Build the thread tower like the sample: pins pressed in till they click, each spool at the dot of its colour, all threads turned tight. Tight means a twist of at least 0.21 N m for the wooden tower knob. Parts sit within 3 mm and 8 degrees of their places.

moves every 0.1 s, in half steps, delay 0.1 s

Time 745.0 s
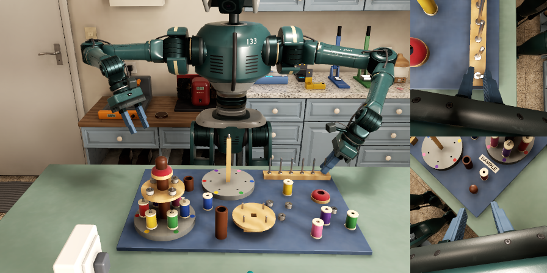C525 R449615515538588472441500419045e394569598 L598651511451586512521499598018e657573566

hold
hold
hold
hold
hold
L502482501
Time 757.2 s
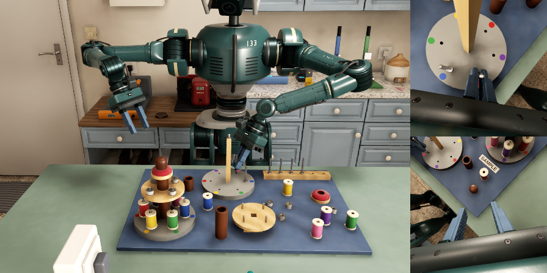C525 R449615515538588472441500419045e394570598 L526648511456587477453499588005e621574527

L504524502501500498500
L505528503502500496500
L509532504503500495500
L509526504
L509524504
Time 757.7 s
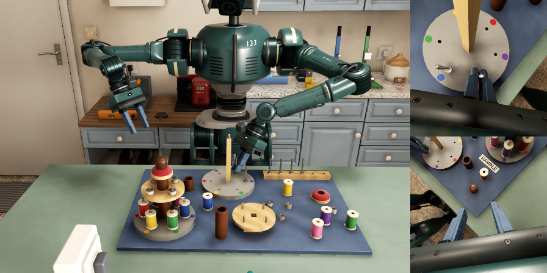C525 R449615515538588472441499419045e394570598 L526651511456587476453500588005e621577527

L505510503504498497500
L502498501503498499500
L500496500
hold
hold
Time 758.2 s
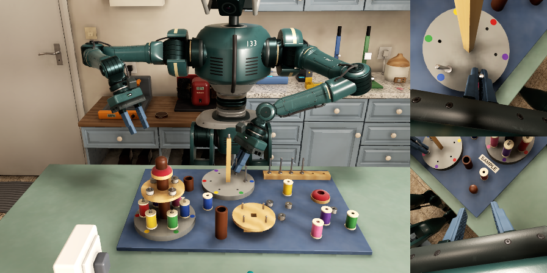C525 R449615515538588472441500419045e394570598 L526651511456587477452499588005e621577527

L502494501
L502494501500500500513
hold
hold
hold
L500500500
